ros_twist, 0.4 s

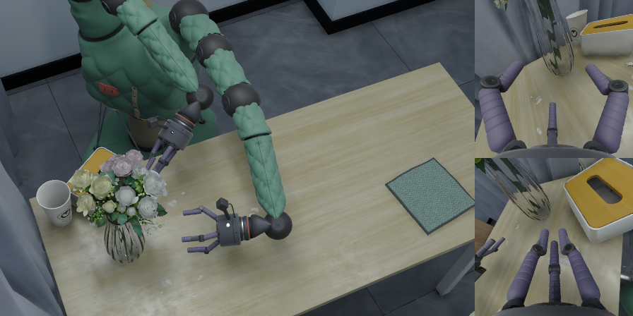R 515 280 113, 87 -21 -44, -20 -98 7, 20. L 658 435 112, 42 -90 -14, -89 -43 16, 102. Camera 1367 752 1681, -53 -15 -84, -35 93 6

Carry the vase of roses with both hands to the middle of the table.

right_twist: {linear: {x: 0.000, y: 0.000, z: -0.015}, angular: {x: 0.00, y: 0.00, z: 0.00}}
right_gripper: {position: 0.020}
left_twist: {linear: {x: 0.002, y: 0.000, z: -0.016}, angular: {x: 0.00, y: 0.00, z: 0.00}}
left_gripper: {position: 0.102}
